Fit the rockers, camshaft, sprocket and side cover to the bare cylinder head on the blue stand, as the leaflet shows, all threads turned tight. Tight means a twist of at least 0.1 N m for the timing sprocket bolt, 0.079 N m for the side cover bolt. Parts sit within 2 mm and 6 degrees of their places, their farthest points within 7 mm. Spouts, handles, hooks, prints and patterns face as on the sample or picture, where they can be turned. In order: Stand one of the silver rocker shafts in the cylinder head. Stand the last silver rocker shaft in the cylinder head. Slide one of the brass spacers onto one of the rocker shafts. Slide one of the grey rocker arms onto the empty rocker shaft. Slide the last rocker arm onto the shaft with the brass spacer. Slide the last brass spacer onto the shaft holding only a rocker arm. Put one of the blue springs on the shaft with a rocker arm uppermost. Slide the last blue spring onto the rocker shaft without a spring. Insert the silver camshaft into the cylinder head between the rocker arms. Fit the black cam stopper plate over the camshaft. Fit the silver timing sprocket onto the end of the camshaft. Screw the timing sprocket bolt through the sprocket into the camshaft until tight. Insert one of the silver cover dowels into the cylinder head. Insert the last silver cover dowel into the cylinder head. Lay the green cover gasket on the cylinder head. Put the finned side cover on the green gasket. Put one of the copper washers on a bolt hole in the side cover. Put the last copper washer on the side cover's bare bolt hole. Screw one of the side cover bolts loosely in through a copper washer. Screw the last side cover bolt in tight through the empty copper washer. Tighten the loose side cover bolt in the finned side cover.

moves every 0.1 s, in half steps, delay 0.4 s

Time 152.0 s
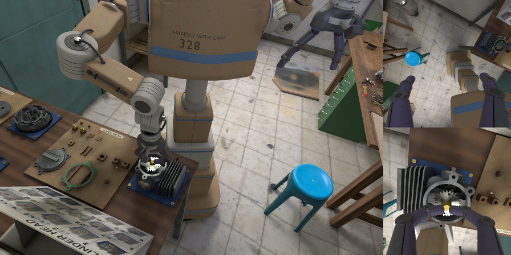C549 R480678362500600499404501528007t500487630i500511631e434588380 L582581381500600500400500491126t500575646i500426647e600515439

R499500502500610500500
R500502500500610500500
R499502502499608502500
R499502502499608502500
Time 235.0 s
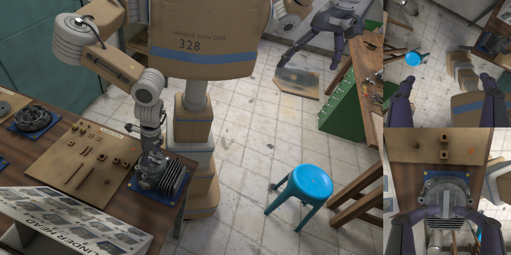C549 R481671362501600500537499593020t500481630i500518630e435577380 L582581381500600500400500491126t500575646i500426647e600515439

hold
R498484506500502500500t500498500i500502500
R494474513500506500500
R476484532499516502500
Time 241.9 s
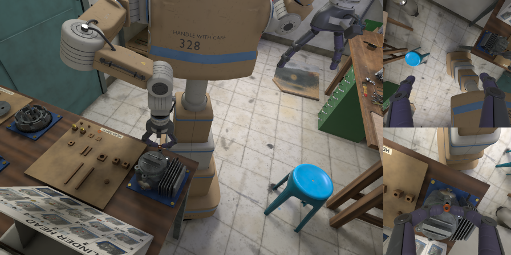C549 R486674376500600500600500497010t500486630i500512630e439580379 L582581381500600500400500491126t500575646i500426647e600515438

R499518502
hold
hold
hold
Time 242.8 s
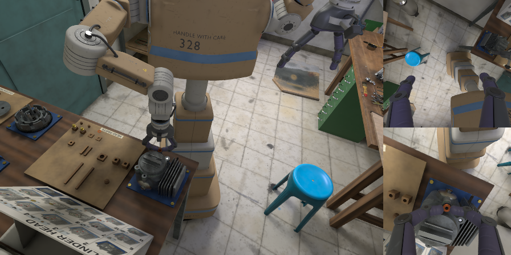C549 R486679375499600499600500497010t500486630i500512630e440583379 L582581381500600500400500491126t500575646i500426647e600515438

R499498502
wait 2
Rt500502499i500497498
Rt500501500i500499500
Rt500498500i500502500
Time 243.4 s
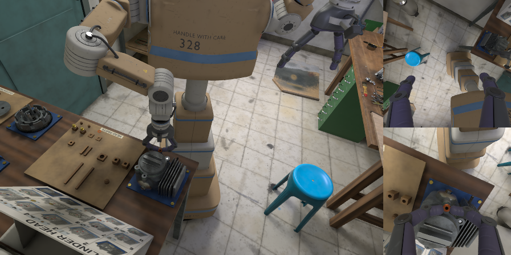C549 R486680376500600499600500497010t500486630i500512630e440584379 L582581381500600500400500491126t500575646i500426647e600515438

Rt500495500i500505500
hold
Ri500504500
hold
hold
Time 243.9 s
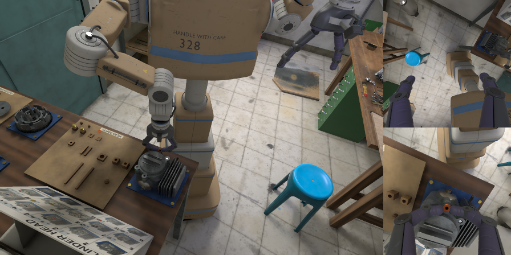C549 R486680375500600499600500497012t500485630i500513630e440584379 L582581381500600500400500491126t500575646i500426647e600515438

R499492502
R499480502
R501472503
R501472503
R499478502
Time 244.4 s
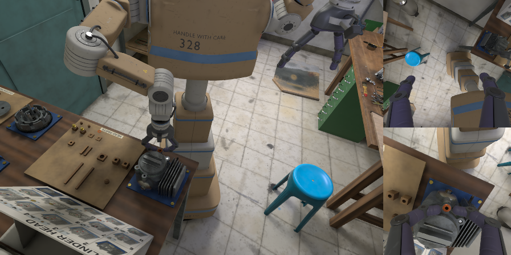C549 R486680375500600499600500497020t500481630i500518630e440584379 L582581381500600500400500491126t500575646i500426647e600515438

hold
hold
hold
R497484503t500499500i500502500
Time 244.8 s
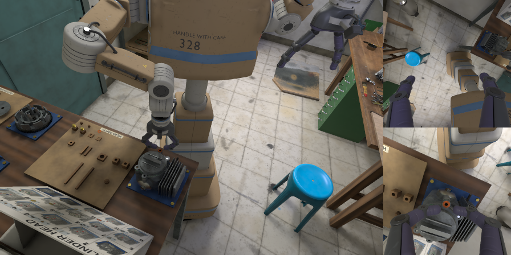C549 R486675375500600499600500497021t500481630i500518630e439581379 L582581381500600500400500491126t500575646i500426647e600515438

R491472508500504500500
R465478522500510500500
R436492537500518500500e442490514
R419502546500522500500 Le494502498
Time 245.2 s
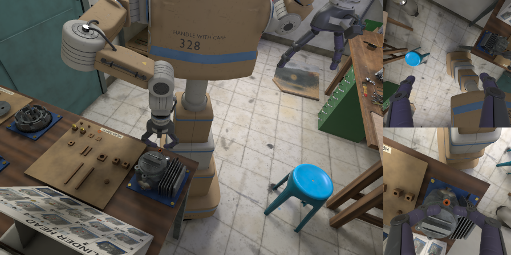C549 R486674375500600499600500497021t500481630i500518630e439580379 L582581381500600500400500491126t500575646i500426647e600515438

R411506550502524501500
R411510550502524501500
R409514549502524501500
R413524548500524500500
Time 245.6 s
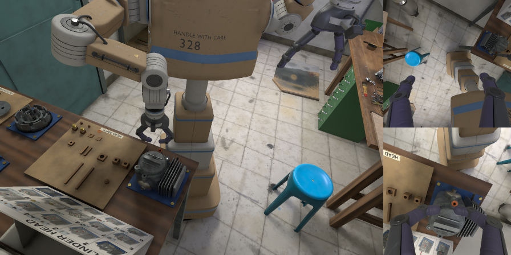C549 R479671379500600498600500490023t500480630i500520630e432578381 L582581381500600500400500491126t500575646i500426647e601515438

R415530549500526500500
R418532548502524501500
R416534547501524503500
R416534547499524502500
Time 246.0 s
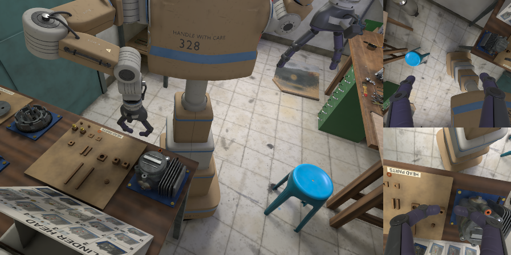C549 R460673389500600499596500473023t500480630i500520630e413580388 L582581381500600500400500491126t500575646i500426647e600515439

R416532547500524500500
R419532546500524500500
R421534545499524502500
R434532539497520501500
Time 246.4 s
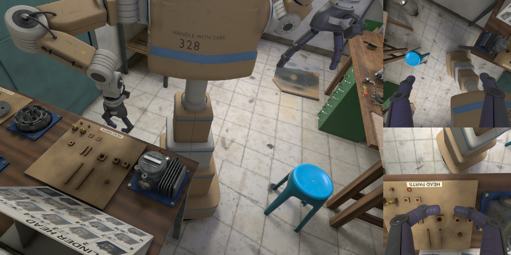C549 R442681399500600500590500456023t500480630i500520630e395586403 L582581381500600500400500491126t500575646i500426647e600515439

R448530529498518499500
R471528517500512500500
R492524506
R502514501
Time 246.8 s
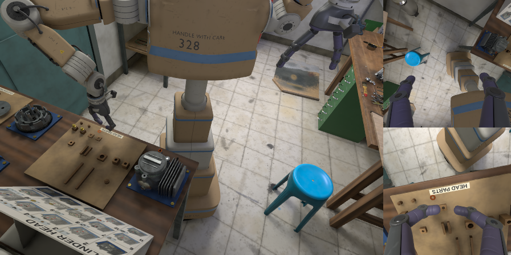C549 R424688408500600500581500441023t500480630i500520630e382589425 L582580381500600500400500491126t500575646i500426647e600515439

hold
hold
hold
hold
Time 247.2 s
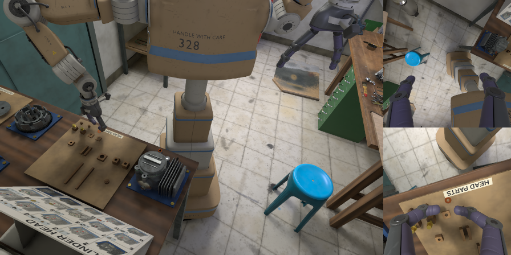C549 R417695412500600500575500434023t500480630i500520630e380590432 L582581381500600500400500491126t500575646i500426647e600515438

hold
R504496501
hold
hold
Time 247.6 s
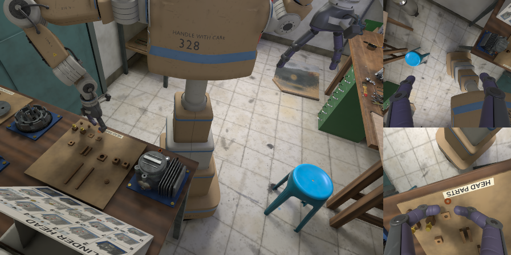C549 R417696412500600500575500434023t500480630i500520630e380590432 L582581381500600500400500491126t500575646i500426647e600515438

hold
R504512501
R504524501500502500500
R504528501
R504524501
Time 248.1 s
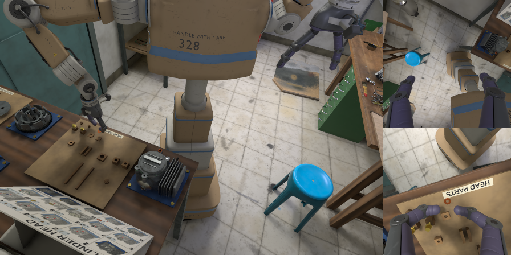C549 R417696412500600500575500434023t500480630i500520630e380590432 L582581381500600500400500491126t500575646i500426647e600515438

R501514503
R501502503
hold
hold
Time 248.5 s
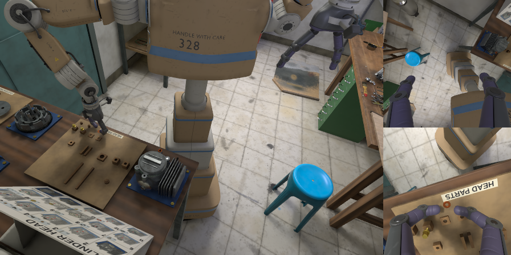C549 R418700412500600500575500433023t500480630i500520630e381592429 L582581381500600500400500491126t500575646i500426647e600515438

hold
hold
R501498503
R501500503
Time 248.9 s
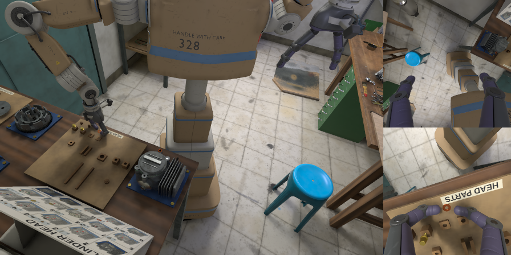C549 R418702412500600500575500433023t500480630i500520630e381593428 L582581381500600500400500491126t500575646i500426647e600515439

hold
Ri500500501
Rt500499501
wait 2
Rt500505501i500496501
hold
Rt500504500i500495500
Rt500503500i500495500
R502498501i500495500
Rt500503500i500495500
Rt500503500i500495500
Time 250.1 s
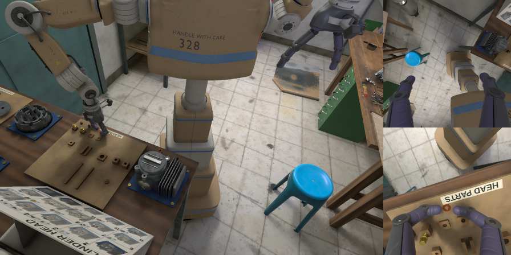C549 R418702412500600500575500433017t500483630i500517630e381593428 L582581381500600500400500491126t500575646i500426647e600515438

Rt500499500i500499500
R503500503t500501499i500496498
Rt500503497i500494496
R501498503t500504498
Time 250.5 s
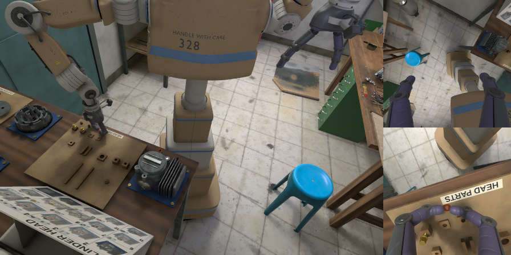C549 R418702412500600500575500433009t500486630i500512630e381593428 L582581381500600500400500491126t500575646i500426647e600515438

Rt500505498i500493497
hold
hold
R503484503
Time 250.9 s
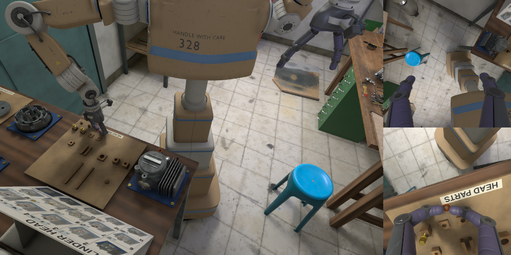C549 R418702412500600500575500433009t500485630i500511630e382593428 L582581381500600500400500491126t500575646i500426647e600515438

R507468498
R522456480
R540452459
R553450444
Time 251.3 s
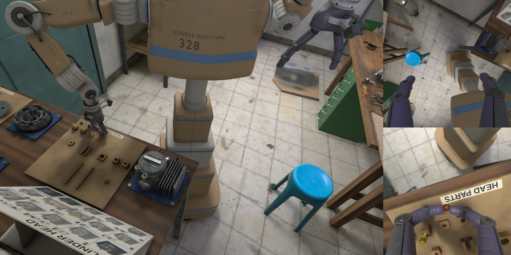C549 R418702412500600500575500433009t500486630i500511631e381593428 L582581381500600500400500491126t500575646i500426647e600515438

R563450435
R565452434
R566452432
R563452435
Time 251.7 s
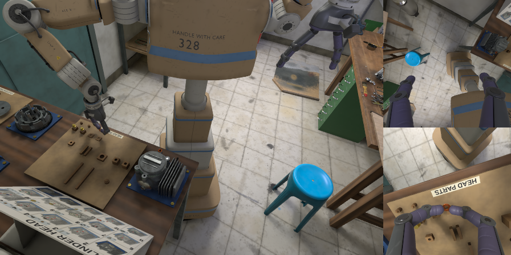C549 R423693406500600499575499433009t500486630i500511631e382591425 L582581381500600500400500491126t500575646i500426647e600515438

R563452435
R565452434
R565456434e563468439
R566462432e573460443
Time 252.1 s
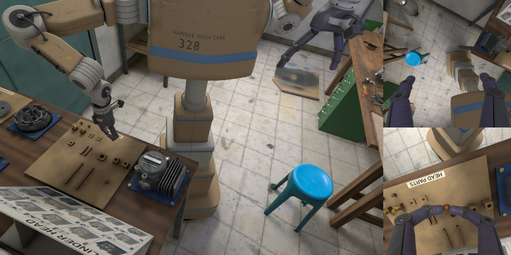C549 R436683391500600499575500433009t500486630i500511631e391589409 L582581381500600500400500491126t500575646i500426647e600515439

R566470430e575460448
R569478429e582474452
R568486426
R570490427498498499500
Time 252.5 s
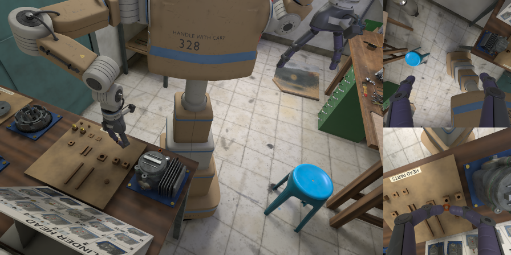C549 R450674376500600500575500433009t500486630i500511631e403583395 L582581381500600500400501491126t500575646i500426647e600515439

R566494430
R556498441
R543504456
R524514474
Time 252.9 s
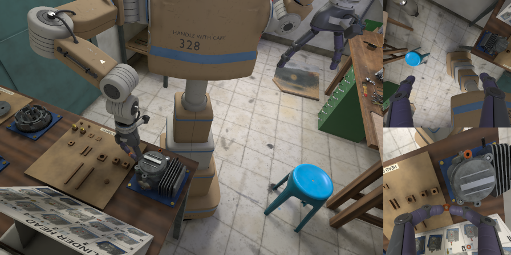C549 R464670361500600500575500433009t500486630i500511631e420577385 L582581381500600500400500491126t500575646i500426647e600515439

R506520494
R499514502
hold
hold
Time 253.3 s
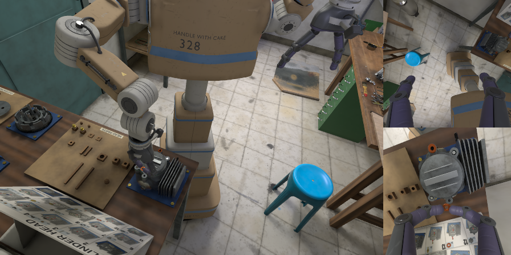C549 R475671349500600500575500434009t500486630i500511631e436579380 L582581381500600500400500491126t500575646i500426647e600515439

hold
hold
hold
R499498504
hold
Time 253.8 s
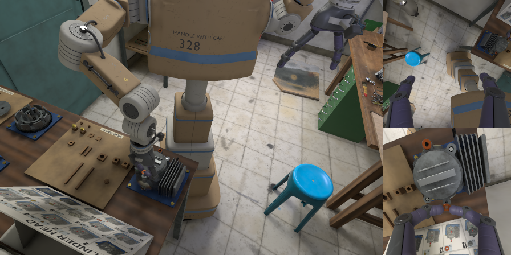C549 R475674348500600499575500434009t500486630i500511631e438581379 L582581381500600500400500491126t500575646i500426647e600515439

R499498504
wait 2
R499506502
R501516503
R501520503
R501518503
R499510502
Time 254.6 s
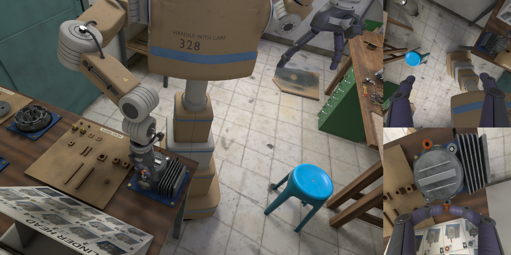C549 R475674348500600499575500434009t500486630i500511631e437581379 L582581381500600500400500491126t500575646i500426647e600515439

hold
hold
hold
R501498503
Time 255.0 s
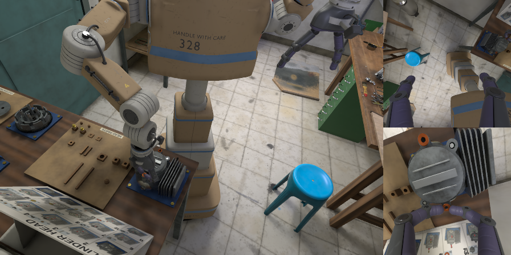C549 R475679348500600500575500434009t500486630i500511631e438584379 L582581381500600500400500491126t500575646i500426647e600515439

R501500503
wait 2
R499498502
hold
Rt500503498i500494496
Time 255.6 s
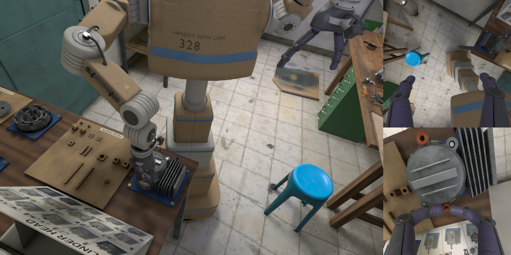C549 R475679348500600499575500434009t500486630i500511631e438584379 L582581381500600500400500491126t500575646i500426647e600515439

Rt500501499i500498499
Rt500499500i500501500
Rt500497500i500504500
Rt500494500i500506500
Rt500496500i500506500
hold
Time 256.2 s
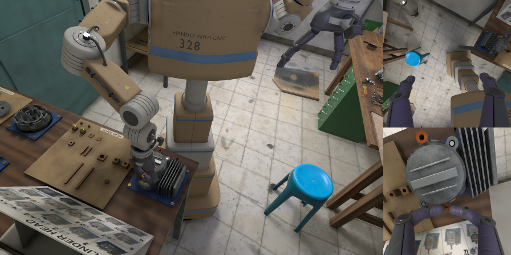C549 R475679348500600499575500434009t500486630i500511631e438585379 L582581381500600500400500491126t500575646i500426647e600515439

hold
R501496504
R501486504
R499474504
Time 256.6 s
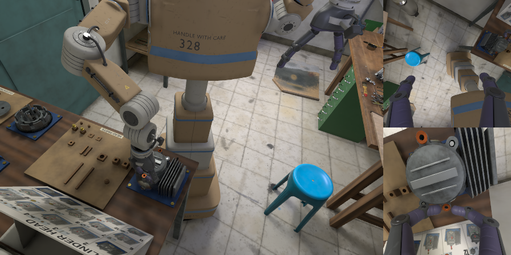C549 R475679348500600499575500434019t500481630i500516631e438585379 L582581381500600500400500491126t500575646i500426647e600515439

R499472502
R501474503
R501482503
hold
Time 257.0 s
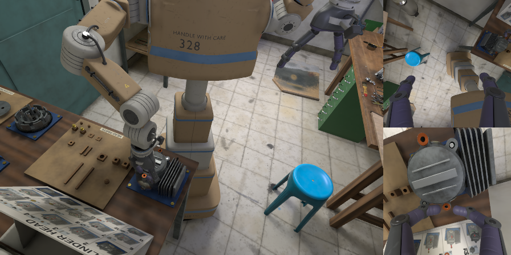C549 R475678348500600499575500434021t500481630i500518631e438584379 L582581381500600500400500491126t500575646i500426647e600515439

hold
hold
R498484506500496500500e500488500
R492472512500488500500e489476502
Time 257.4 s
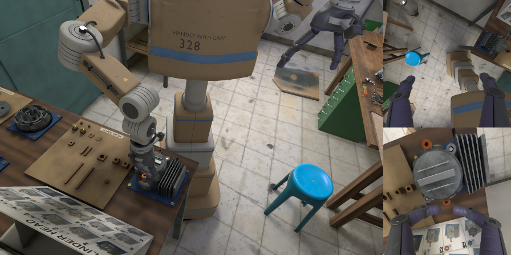C549 R475674348500600499575500434021t500481630i500518631e437581379 L582581381500600500400500491126t500575646i500426647e600515439

R466476531500468500500e461476510
R440492551500446500500e432482519
R423500564500432500500
R417504569500426500500
R419504569502424501500
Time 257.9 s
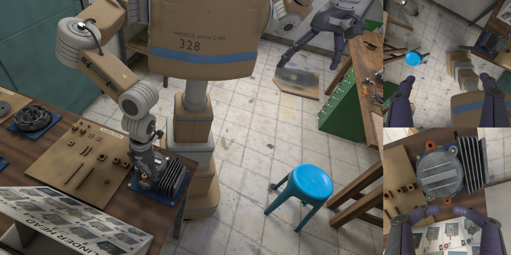C549 R475671349500600499578499437021t500481630i500518631e436579380 L582581381500600500400500491126t500575646i500426647e600515439

R418506571502424501500
R419510569502426501500
R421514570502424501500
R422516568499424502500
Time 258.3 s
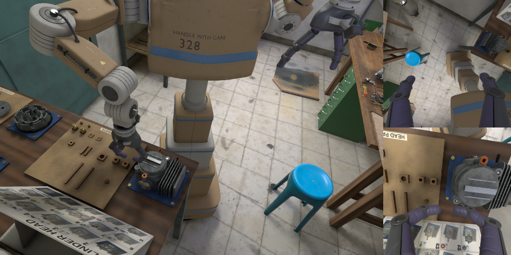C549 R460671361500600498597499477021t500481630i500518631e419575386 L582581381500600500400500491126t500575646i500426647e600515439

R421518570499424502500e425524576
R421518570500422500500e428534587
R419518569501422503500e435532592
R419516569499422502500e447522598
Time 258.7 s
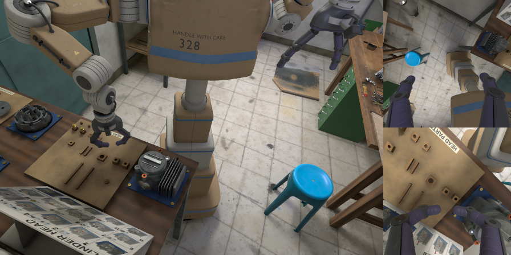C549 R442674375501600499595500532021t500481630i500518631e402576397 L582581381500600500400500491126t500575646i500426647e600515439

R423516569499424502500e458520604
R423516569499424502500e464522610
R422516566501426503500e474520607
R434518558501434503500e484516590
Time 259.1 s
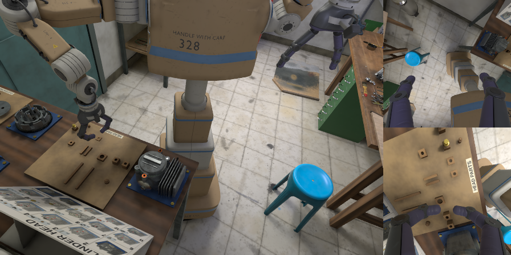C549 R425678389500600499563500578021t500481630i500518631e386582416 L582580381500600500400500491126t500575646i500426647e600515439

R448520546499444502500e492508565
R472524526499464502500e497500527
R490524509500480500500e499496496
R502514501
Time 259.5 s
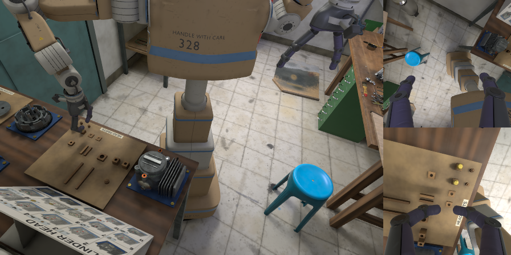C549 R408682403500600499514501599021t500481630i500518631e378586439 L582581381500600500400500491126t500575646i500426647e600515438

hold
hold
R501496504
hold
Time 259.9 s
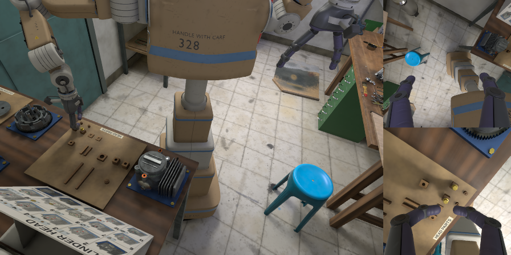C549 R401688409500600500485500599021t500481630i500518631e377587447 L582581381500600500400500491126t500575646i500426647e600515438

hold
hold
hold
R504496501
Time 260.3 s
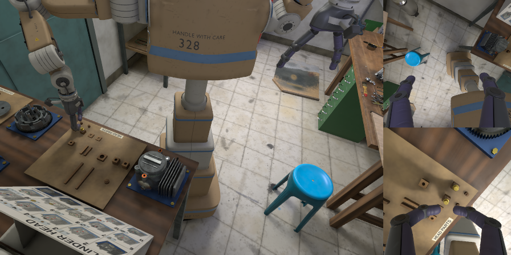C549 R401688409500600500484500599021t500481630i500518631e377587447 L582581381500600500400500491126t500575646i500426647e600515438

hold
R504498501
hold
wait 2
R502510501
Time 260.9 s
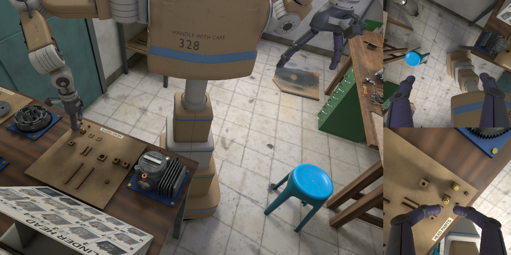C549 R401688409500600500484500599021t500481630i500518631e377587447 L582581381500600500400500491126t500575646i500426647e600515438

R504522501499502502500
R504526501
R504522501
R501512503
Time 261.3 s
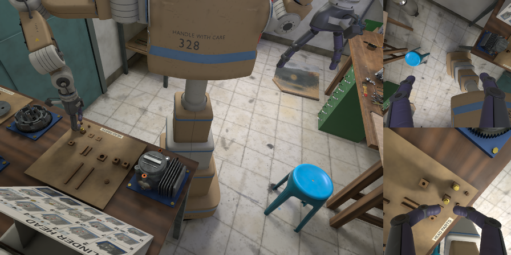C549 R401689409500600500484500599021t500481630i500518631e377587447 L582581381500600500400500491126t500575646i500426647e600515438

R501502503
hold
hold
Rt500507500i500495500
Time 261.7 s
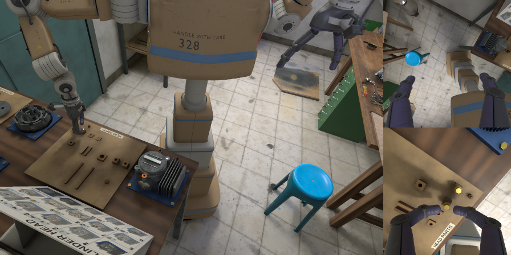C549 R402694409499600500485500599021t500481630i500518631e378587442 L582581381500600500400500491126t500575646i500426647e600515438

hold
Ri500495500
Rt500503500i500495500
Rt500502500i500495500
Rt500503500i500495500
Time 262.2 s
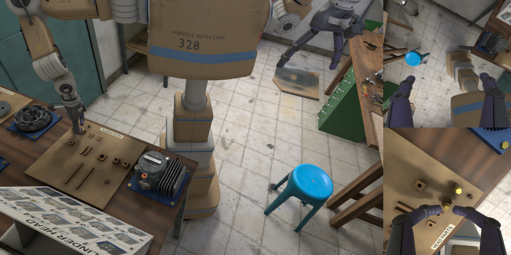C549 R401695409499600499485500599015t500484630i500516631e378588442 L582581381500600500400500491126t500575646i500426647e600515438

Rt500504500i500495500
Rt500500499i500498499
Rt500503497i500493495
Rt500506495i500489492
